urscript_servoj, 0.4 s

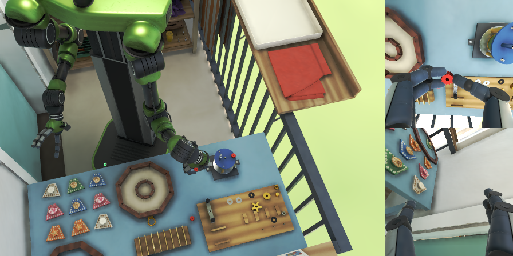R joints -10 -45 138 7 -49 12, 391 -169 153, 99 7 -15, 16 -26 95, 126, tips 0 -75 146, 12 74 147, -12 74 147. L joints 42 1 130 -39 -112 -128, 300 498 163, 3 -3 -100, -42 91 -4, 9, tips 0 14 129, 12 -13 131, -12 -12 130. Torso joints 683. Base. Camera 851 584 1674, -44 -9 -89, -27 96 3
servoj([-0.1785, -0.7905, 2.4024, 0.1282, -0.8597, 0.2053]) # right
rq_move(0) # right
set_thumb([0.000, -0.075, 0.146]) # right
set_index([0.012, 0.074, 0.147]) # right
set_middle([-0.012, 0.074, 0.147]) # right
servoj([0.7319, 0.0152, 2.2696, -0.6811, -1.9519, -2.2305]) # left
rq_move(236) # left
set_thumb([0.000, 0.014, 0.129]) # left
set_index([0.012, -0.013, 0.131]) # left
set_middle([-0.012, -0.012, 0.130]) # left
set_torso([0.683])
set_base([0.000, 0.000, 0.0000])

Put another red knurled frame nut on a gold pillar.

servoj([-0.1799, -0.7905, 2.4026, 0.1263, -0.8599, 0.2080]) # right
servoj([1.0833, 0.0300, 2.3107, -0.6716, -1.9521, -2.3171]) # left
rq_move(255) # left
set_thumb([0.000, 0.011, 0.128]) # left
set_index([0.012, -0.009, 0.129]) # left
set_middle([-0.012, -0.010, 0.129]) # left
set_base([0.000, 0.000, -0.0001])
